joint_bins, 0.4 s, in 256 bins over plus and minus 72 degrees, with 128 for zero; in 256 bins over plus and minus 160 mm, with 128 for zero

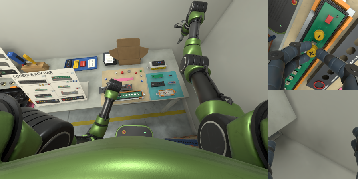R joints 10 60 50 0 -104 0, 859 -357 308, 70 -12 -71, 70 -12 71, 126, tips 0 -75 146, 12 74 147, -12 74 147. L joints -18 -10 120 -27 -86 -133, 416 153 67, -7 -5 -100, 84 54 -9, 7, tips 0 12 144, 12 -11 147, -12 -12 146. Torso joints 654. Camera 96 1 835, 43 1 -90, 2 -100 0

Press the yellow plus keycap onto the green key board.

128 128 128 128 128 128 255 128 128 128 128 128 128 128 128 128 128 127 123 127 132 135 0 128 128 128 128 128 128 128 128 128 128
